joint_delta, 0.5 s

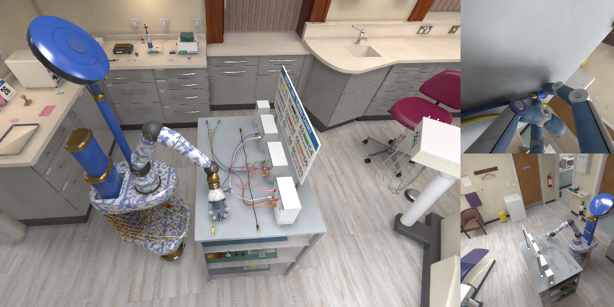R joints 12 21 -5 111 -62 44 108, 492 -295 908, 12 -70 -71, 12 -69 71, 28, tips 0 28 102, 17 9 146, -17 8 146. Torso joints 410. Base. Camera 496 -793 1968, 6 65 -75, 100 -7 2

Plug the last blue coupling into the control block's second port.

R499505498501496496507498t500500501i498500500m501500500 B500500500
